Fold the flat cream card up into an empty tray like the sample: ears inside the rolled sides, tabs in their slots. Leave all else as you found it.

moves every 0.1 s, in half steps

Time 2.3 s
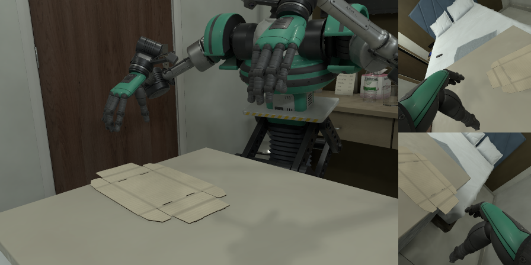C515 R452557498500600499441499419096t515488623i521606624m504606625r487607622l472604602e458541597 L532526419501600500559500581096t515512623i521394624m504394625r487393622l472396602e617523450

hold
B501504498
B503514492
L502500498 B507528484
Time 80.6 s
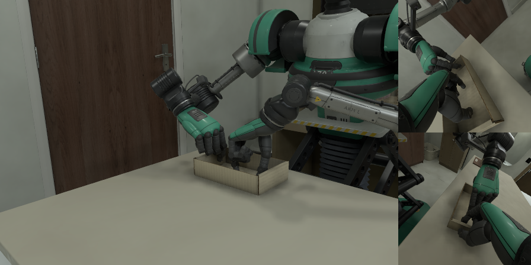C515 R507574469519598509565495424000t518539623i523554624m507545564r490543557l479541552e500552557 L526577448489599489572501430032t510485624i515421625m506456573r490459564l478461558e624548411

R500526500i497484492m500501499r500500499l500501499
R500532502
R500538502i498485493
R496540499
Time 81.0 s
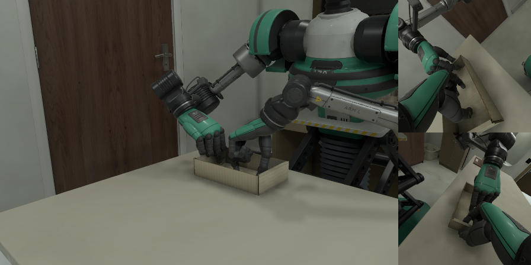C515 R508576469519598508565494424000t516539623i518554624m507545563r490543556l478542551e500553557 L526577448488599489572501430032t510485624i515421625m506456573r490459564l478461558e624548411

R496536499
R496536499t501516494
hold
hold
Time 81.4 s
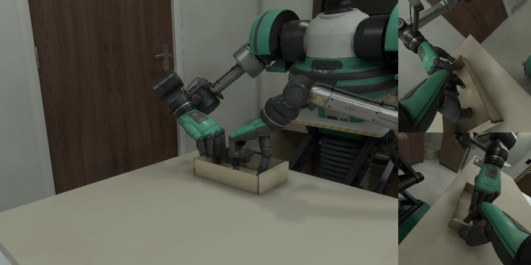C515 R508576469518598508565494424000t516538623i517554624m507546562r490543556l478542551e500553557 L526577448488599489572501430032t509485624i514421625m506456573r490459564l478461558e624548411

hold
hold
hold
R496530499t501514495i502488495
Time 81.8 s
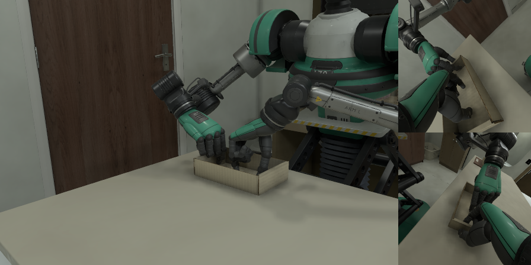C515 R508576469518598508565494424000t516538623i517554624m507546562r490543556l478542551e500553557 L526577448488599489572501430032t509485624i514421625m506456573r490459564l478461558e624548411

R496524499t500506498i500495498
R496518499t500499500i499500500
R496512499t500499500i500501500
R496504499t500499500i500501500
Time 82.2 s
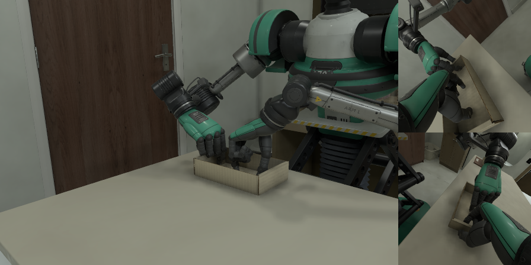C515 R508576469518598509565495424000t516536623i517556624m507546563r490543556l478542551e500553557 L526577448488599489572501430032t510485624i515421625m506456573r490459564l478461558e624548411

R496492499t500498500i500502500 L501536494
R496476499t500495500i500504500 L499520494e504496499
R497460497t499488501i499513501m500500502r500498504l500500503 L499498494503498497500
R498450498t499483501i499519501m500497505r500499504l501498505 L499470496
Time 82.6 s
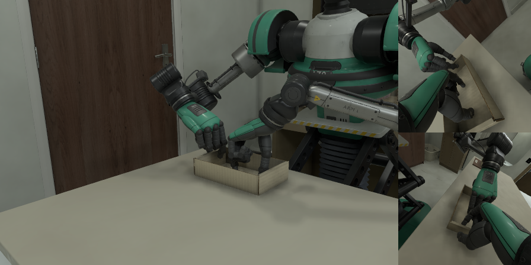C515 R507570469519598510565495424013t515528624i516566625m507545564r490542559l478542553e499552557 L526576448491599490572500431038t514489625i515416625m506456573r490459564l478461558e624547410

R500442502499502504500t500481501i499521501m499498508r500497504l501497506 L498440498
R494430525491516523500t500485500i500514500m499499508r500499505l500499503 L500418500t501502500i500499500m500500502r500500502l501500501
R487422550483532539500t500491500r500499505l500500502 L508414500502496498500i500498500
R485438558487534530500i500503500m500500503r500501503l500500502 L526430492508488494500m500500501
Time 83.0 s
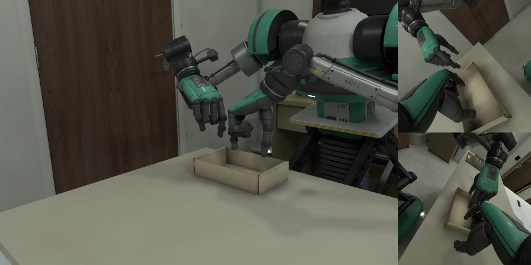C515 R504555475501600501554500416038t515511624i516583625m506543573r490540565l478540557e496547564 L527559447491599491574501432042t515492625i515414625m506456574r490459566l479461559e621542408

R493470533t500498500r500500502l501499502 L525464489506488493500t500501500i500499500
R498496508r500500501
hold
L498504500
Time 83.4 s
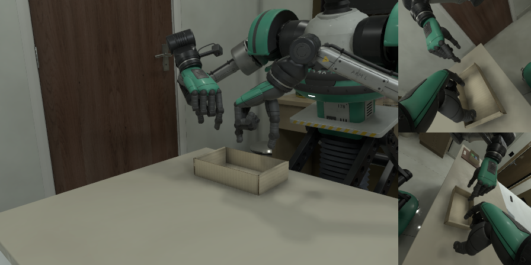C515 R504553477500600500550500413040t515509624i515584625m506543574r490540566l479539559e496544569 L529557446494600493577500436043t515493625i515414625m506456574r490459566l479461559e622540407

hold
R502498502 L504496501
R494472536500518500500 L551466483507474495500
R482438582500544500500 L617424461516442491500
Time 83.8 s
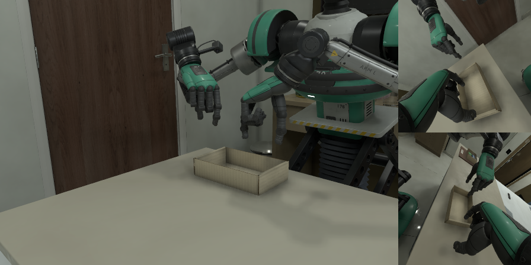C515 R502549482500600500542500409040t515509624i515584625m506543574r490540566l479539559e496543572 L536552443496600496584501446043t515493625i515414625m506456574r490459566l479461559e625539406

R488440583500542502500 L618426465514444491500
R499468543 L564462488
R498496508502504498500
hold
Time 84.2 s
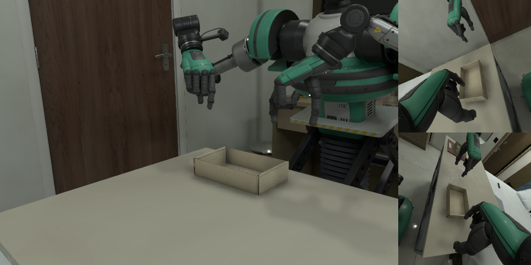C515 R502542491500600500529500404040t515509624i515584625m506543574r490540566l479539559e498537584 L548545440499600500593500462043t515493625i515414625m506456574r490459566l479461559e641533404

L497504497500498498500
L502500500
R503498503
R503498503
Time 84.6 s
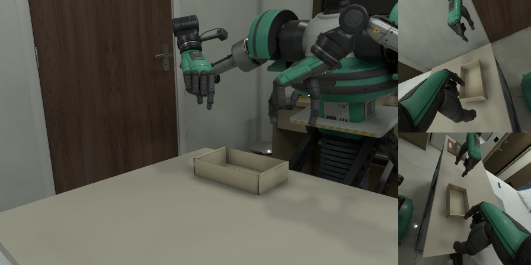C515 R502542491500600500529500404040t515509624i515584625m506543574r490540566l479539559e498537584 L548545440500600500593500463043t515493625i515414625m506456574r490459566l479461559e640533404

R503498505
hold
R503500503
hold
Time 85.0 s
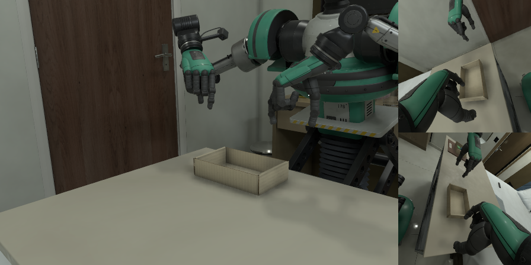C515 R502542491500600500529500404040t515509624i515584625m506543574r490540566l479539559e498537584 L548545440500600500593500463043t515493625i515414625m506456574r490459566l479461559e640533404

hold
hold
hold
hold
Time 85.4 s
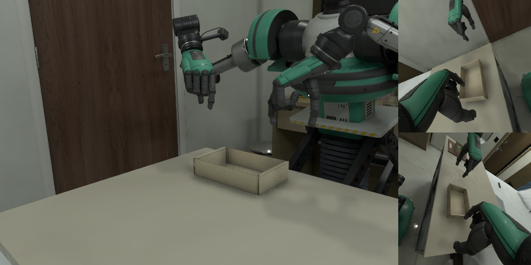C515 R502542491500600500529500404040t515509624i515584625m506543574r490540566l479539559e498537585 L548545440500600500593500463043t515493625i515414625m506456574r490459566l479461559e640533404

hold
hold
hold
